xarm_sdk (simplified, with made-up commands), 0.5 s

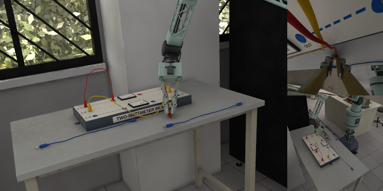R 251 -705 33, 39 51 -77, -84 54 -7, 11. Camera 895 408 521, -40 -87 -30, -89 44 -9
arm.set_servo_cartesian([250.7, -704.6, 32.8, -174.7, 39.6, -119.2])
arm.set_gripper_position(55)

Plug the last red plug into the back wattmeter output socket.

arm.set_servo_cartesian([256.4, -713.4, 80.9, -178.3, 30.6, -123.9])
arm.set_gripper_position(0)
